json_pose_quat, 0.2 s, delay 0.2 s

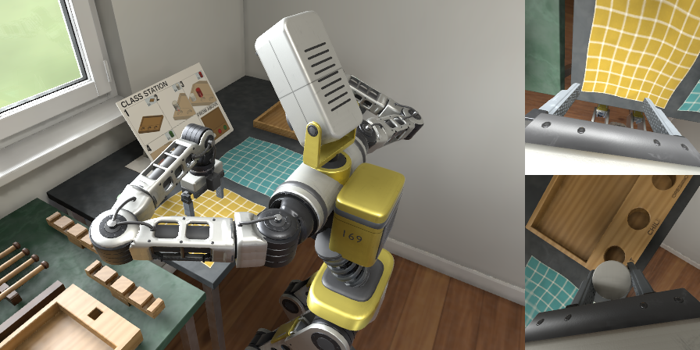R 289 -526 993, 29 -28 -91, -71 -71 -1, 52. L 320 119 1005, 0 0 -100, 0 -100 0, 110. Base. Camera -200 670 1660, 42 -68 -60, -85 -53 0
{"right": {"position": [0.289, -0.526, 0.993], "rotation": [0.076, 0.903, -0.375, 0.193], "gripper": 0.052}, "left": {"position": [0.320, 0.119, 1.005], "rotation": [0.000, -1.000, 0.000, 0.000], "gripper": 0.110}, "base": [0.000, 0.000, 0.000]}

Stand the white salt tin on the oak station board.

{"right": {"position": [0.292, -0.529, 0.995], "gripper": 0.033}, "base": [0.000, 0.000, 0.001]}
